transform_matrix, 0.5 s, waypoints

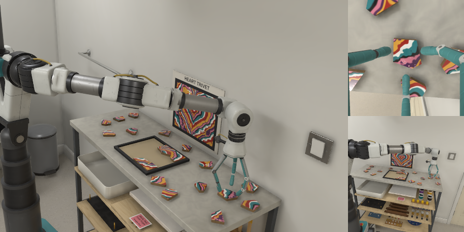R 443 -828 40, 0 0 -100, 83 -55 0, 61, tips 0 -37 200, 32 19 200, -32 19 200. Base. Camera -549 -1445 792, 68 63 -38, 70 -72 6
matrix: 0.550 0.835 0.001 0.443 0.835 -0.550 -0.004 -0.828 -0.002 0.003 -1.000 0.040; gripper: 0.061; thumb: 0.000 -0.037 0.200; index: 0.032 0.019 0.200; middle: -0.032 0.019 0.200
base: 0.000 0.000 0.000

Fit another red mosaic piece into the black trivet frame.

matrix: 0.556 0.831 -0.002 0.443 0.831 -0.556 0.000 -0.825 -0.001 -0.002 -1.000 0.019; middle: -0.032 0.018 0.200
